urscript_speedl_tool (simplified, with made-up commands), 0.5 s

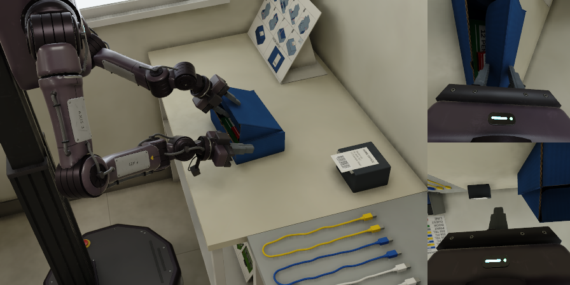R 26 974 1119, 89 34 30, -32 0 95, 0. L -20 970 1319, 62 76 21, 71 -66 24, 42. Base. Camera 1099, -5 64 76, 100 8 0

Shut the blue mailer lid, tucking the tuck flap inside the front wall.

right: speedl(in_tool([0.000, -0.001, 0.001, 0.00, 0.00, 0.00]), a=5)
right: rq_move(255)
left: speedl(in_tool([0.000, -0.022, 0.012, -0.20, -0.01, -0.01]), a=5)
left: rq_move(160)
set_base([0.000, 0.000, 0.000])
